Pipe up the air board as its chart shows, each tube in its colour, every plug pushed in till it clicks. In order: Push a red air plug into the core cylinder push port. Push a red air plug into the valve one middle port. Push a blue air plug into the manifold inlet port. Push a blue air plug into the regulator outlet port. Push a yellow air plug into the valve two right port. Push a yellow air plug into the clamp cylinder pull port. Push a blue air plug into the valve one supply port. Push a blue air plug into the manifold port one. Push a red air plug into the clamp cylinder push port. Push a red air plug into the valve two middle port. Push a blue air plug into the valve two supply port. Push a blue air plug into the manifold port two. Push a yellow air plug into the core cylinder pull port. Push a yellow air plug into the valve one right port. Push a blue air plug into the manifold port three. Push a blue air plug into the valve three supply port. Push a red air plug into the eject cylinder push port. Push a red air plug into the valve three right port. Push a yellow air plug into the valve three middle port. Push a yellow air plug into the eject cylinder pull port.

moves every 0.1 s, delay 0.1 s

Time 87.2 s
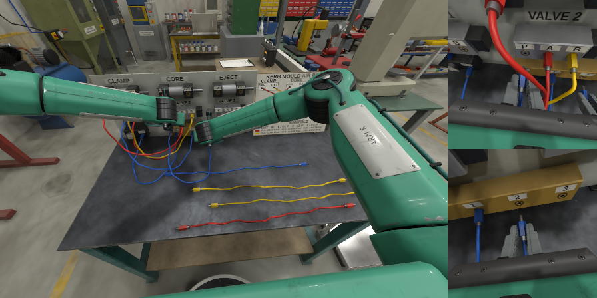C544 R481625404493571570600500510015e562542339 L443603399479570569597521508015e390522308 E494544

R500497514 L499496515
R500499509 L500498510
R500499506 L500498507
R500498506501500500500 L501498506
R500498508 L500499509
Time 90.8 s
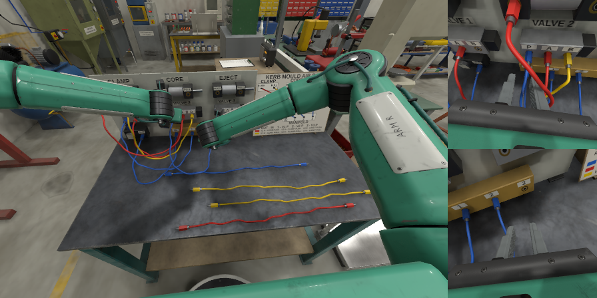C544 R498615386511570571599500485026e574530336 L442594388476569568597521513026e386516302 E494544

R551498476499515500500 L501493469502482498500
R552499479500515499500 L505495470502482499500
R553501482500515499500 L508496470502482499500
R553502484500515500500 L511499471502482498500
R553503484500515500500 L513502472501482498500
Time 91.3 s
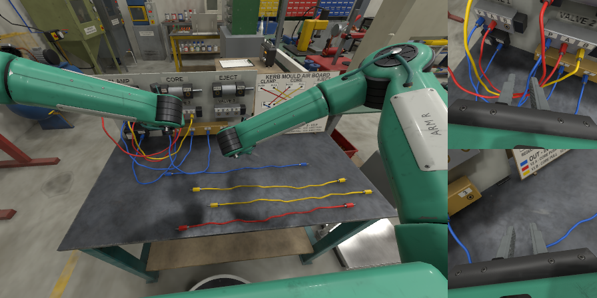C544 R525615374529570565591500459026e591529332 L444591372457567560588516545026e393512304 E494544

R553503484499515499500 L514504473501482498500
R552503485499514499500 L515507473502482499500
R552503486500514500500e538515486 L516511475502482499500
R552503486500514500500e542517483 L516514477502482498500
R552504485500514500500e537511481 L516516478502482498500
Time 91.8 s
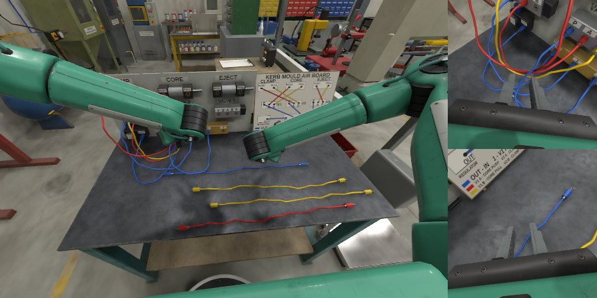C544 R554617366545571554577500436026e612533324 L452595358441567545568511573026e406515313 E494544

R551504485500515499500 L515517479502483498500e526512514
R550503486500515499500 L514518480502483498500
R551503486500514499500 L514520482501482498500e530509511
R550503486500514500500e535514473 L515522483501482498500e532506509
R550503486500514500500e536520470 L516521483502483498500
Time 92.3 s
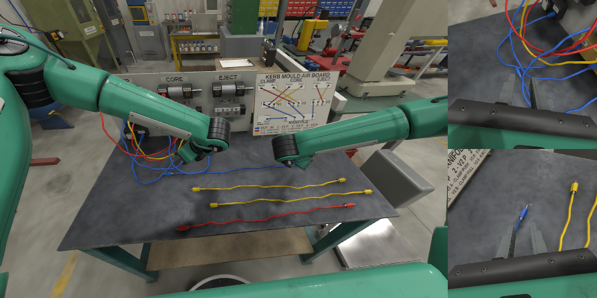C544 R583619359558571540557500418026e631538311 L460606348431568525540507591026e422519319 E494544

R550504486500514499500 L515522484502483498500
R550504486500514499500 L514522485502482498500
R548503487500513500500e525515468 L513522486502483498500
R546503487500513500500e524516468 L513522486502484498500
R540503488500512499500e518514474 L512519488502486498500
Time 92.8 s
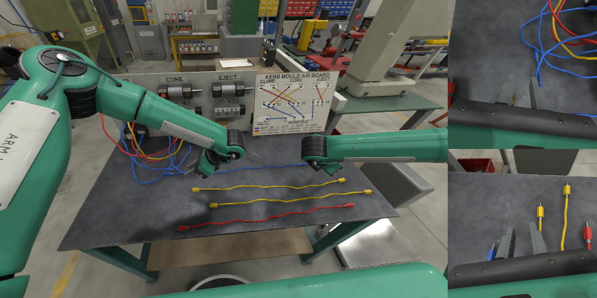C544 R610622352566571523533499406026e647546292 L468618340428569504508502600026e431531324 E494544

R532501491501509499500e512508480 L509515491501488499500
R519500494500505500500 L505510494501492499500
R507499497500502500500
hold
hold
